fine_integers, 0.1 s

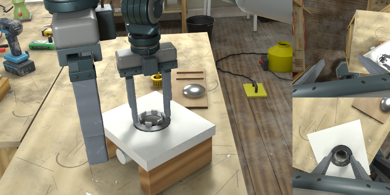R 583 -259 133, 0 0 -100, -100 -3 0, 67. L 710 52 330, 0 0 -100, 0 -100 0, 128. Base. Camera 695 496 613, -12 -86 -50, -98 18 -8
58251,-25857,13326,22577,-21817,-73,6739,70988,5231,33019,-31399,-21,31,12800,0,0,0

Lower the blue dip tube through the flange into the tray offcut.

57702,-27999,15549,22558,-21832,-55,6739,70957,5224,33062,-31400,-20,34,12800,8,11,0
